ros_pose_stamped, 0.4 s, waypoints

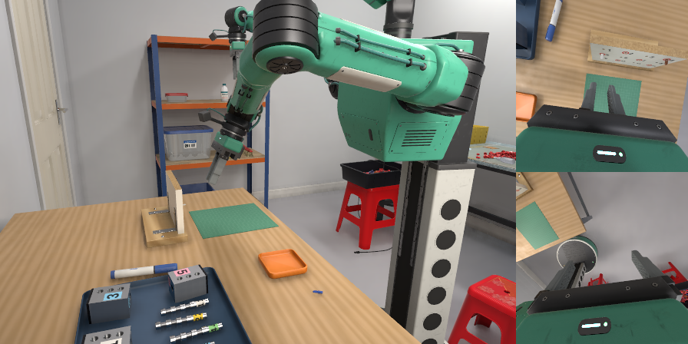R 443 -444 417, 0 0 -100, 0 -100 0, 110. L 564 26 150, 43 8 -90, 18 -98 0, 22. Base. Camera 588 904 406, -16 -95 -26, -99 17 1
right_pose: {position: {x: 0.4429, y: -0.4442, z: 0.4171}, orientation: {x: -1.000, y: 0.000, z: 0.001, w: 0.001}}
right_gripper: {position: 0.1100}
left_pose: {position: {x: 0.5642, y: 0.0258, z: 0.1496}, orientation: {x: -0.971, y: -0.088, z: -0.222, w: 0.022}}
left_gripper: {position: 0.0223}
base: {forward: 0.0000, left: 0.0000, turn_left: 0.000}

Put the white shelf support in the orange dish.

right_pose: {position: {x: 0.4429, y: -0.4443, z: 0.4170}, orientation: {x: -1.000, y: 0.000, z: 0.001, w: 0.000}}
left_pose: {position: {x: 0.6005, y: 0.0334, z: 0.0917}, orientation: {x: -0.961, y: -0.099, z: -0.256, w: 0.027}}
base: {forward: -0.0001, left: 0.0000, turn_left: 0.000}
